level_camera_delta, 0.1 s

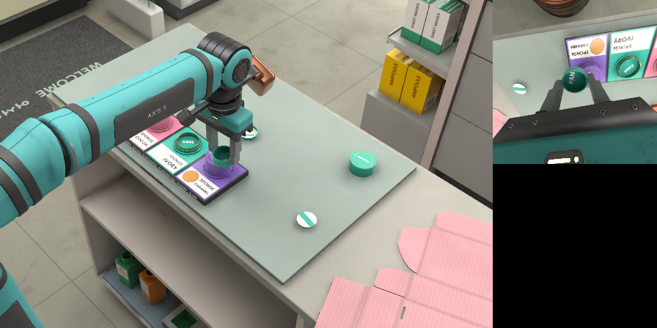R -26 898 910, 1 100 -1, -77 1 64, 47. Base. Camera 1014, 2 72 70, 100 -2 0

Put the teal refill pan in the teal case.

R455503560501500501495 B500500500
